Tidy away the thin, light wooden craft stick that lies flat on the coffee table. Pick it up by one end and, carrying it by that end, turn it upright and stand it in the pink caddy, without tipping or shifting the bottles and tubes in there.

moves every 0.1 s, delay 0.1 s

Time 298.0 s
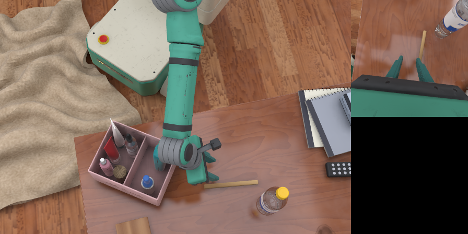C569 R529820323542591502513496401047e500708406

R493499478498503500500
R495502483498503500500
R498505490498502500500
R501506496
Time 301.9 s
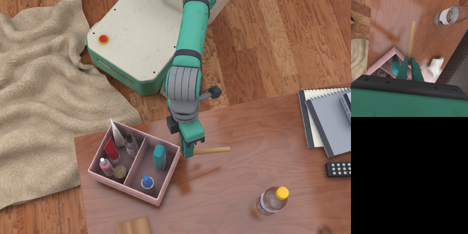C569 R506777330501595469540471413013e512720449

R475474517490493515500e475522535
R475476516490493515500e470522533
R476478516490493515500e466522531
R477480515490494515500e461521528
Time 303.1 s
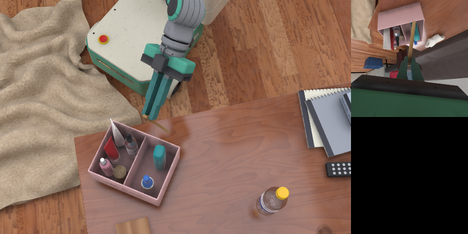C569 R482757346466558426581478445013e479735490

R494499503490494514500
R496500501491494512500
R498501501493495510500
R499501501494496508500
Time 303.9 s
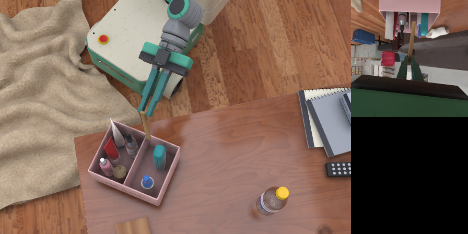C569 R480757347463535414590491458013e474733500

hold
R500510499
R500521498
R500532498
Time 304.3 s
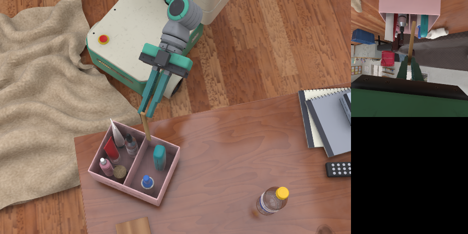C569 R480761347464535414590491458013e474734500

R500540499501500499500
R500545499
R501545500
R500538501
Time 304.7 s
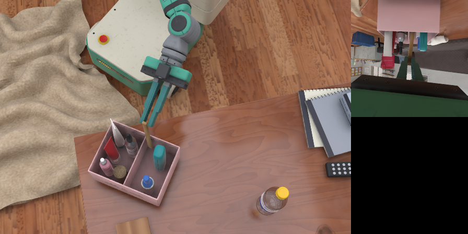C569 R481780346464535414590490458013e471735496

R499528500
R500519500
R500513500
R500507500
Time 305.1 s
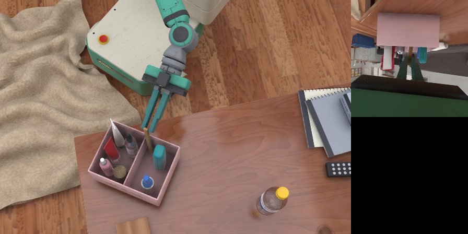C569 R480789346464535414590490458013e469737493

R500504500
R501502500
hold
hold
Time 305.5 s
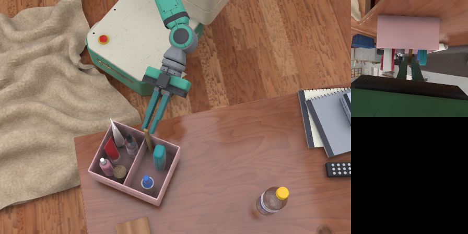C569 R480790346464535414590490458013e469737493

hold
R500501500500500500521
hold
hold
hold
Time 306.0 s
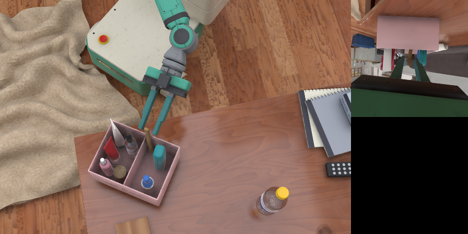C569 R481790346464535414590491458034e469737493

R500496503
R502489507
R506479512
R507470516e511490524
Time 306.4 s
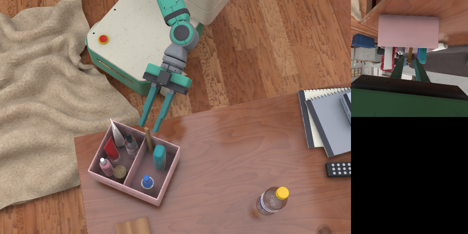C569 R482786349464536414590490458034e470735497

R508464519
R507462518
R507466516499500500526
R505474512
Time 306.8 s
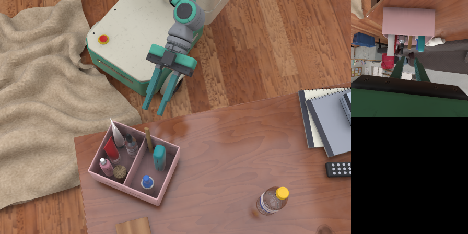C569 R485771357464536414590490458052e474730507

R503484507
R501493503
hold
hold
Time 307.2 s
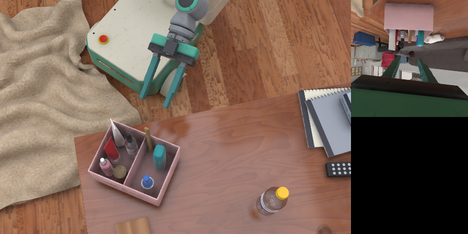C569 R486766359464535414590490458060e475729510

hold
hold
hold
hold
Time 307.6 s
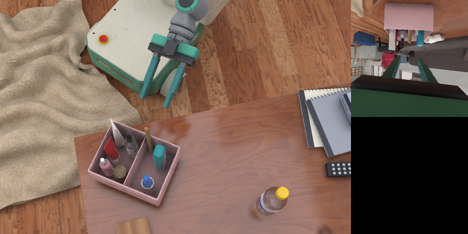C569 R486766359464535414590490458060e475729510

hold
hold
hold
hold
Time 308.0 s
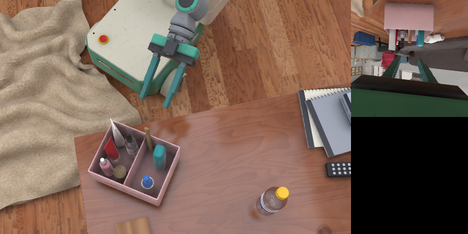C569 R486766359464535414590490458060e475729509

done
